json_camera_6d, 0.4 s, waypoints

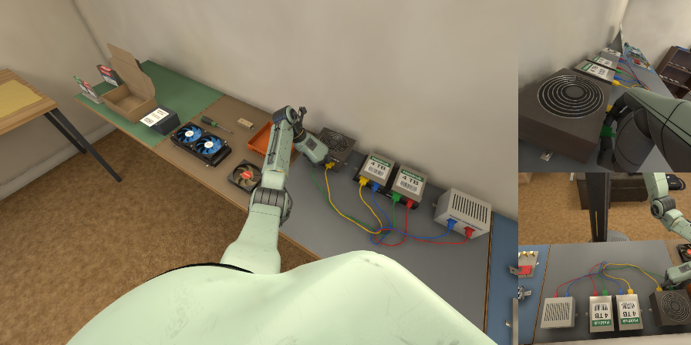R 243 -55 918, 20 39 90, 77 51 -39, 8, tips 17 38 128, 24 75 133, 8 54 75, -14 52 68. Base. Head -42 54. Camera 743, 0 -59 -80
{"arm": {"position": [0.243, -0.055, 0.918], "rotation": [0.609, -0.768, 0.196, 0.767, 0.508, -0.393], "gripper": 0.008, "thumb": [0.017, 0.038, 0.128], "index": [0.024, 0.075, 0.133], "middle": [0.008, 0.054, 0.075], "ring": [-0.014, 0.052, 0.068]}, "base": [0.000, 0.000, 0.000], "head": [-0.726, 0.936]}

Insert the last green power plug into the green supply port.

{"arm": {"position": [0.241, -0.059, 0.915], "rotation": [0.606, -0.770, 0.199, 0.770, 0.505, -0.390], "gripper": 0.011, "thumb": [0.016, 0.034, 0.128], "index": [0.024, 0.077, 0.133], "middle": [0.008, 0.054, 0.076], "ring": [-0.014, 0.052, 0.068]}, "base": [0.000, 0.000, 0.000], "head": [-0.725, 0.936]}
